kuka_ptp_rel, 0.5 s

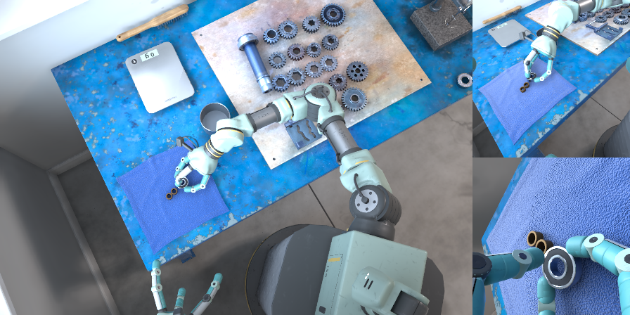R joints 49 56 -55 106 -111 49 -30, 563 -184 19, 48 65 -59, -35 -48 -81, 30, tips 0 -16 142, 26 9 145, -24 8 145. L joints 61 37 -22 120 -106 96 -105, 437 74 279, 12 -89 -44, -89 -29 34, 142, tips 0 82 147, 71 -41 147, -71 -41 147. Torso joints 350. Camera 336 17 1327, 6 -24 -97, -96 -28 1

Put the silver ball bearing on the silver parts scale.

R: PTP_REL {A1 2.75, A2 0.67, A3 0.54, A4 1.53, A5 -0.06, A6 2.90, A7 1.40}
R: GRIP(40.5)
R: SET_thumb({thumb_x 0.0, thumb_y -14.5, thumb_z 5.6})
R: SET_index({index_x 15.4, index_y 10.7, index_z 8.9})
R: SET_middle({middle_x -17.4, middle_y 13.3, middle_z 8.5})
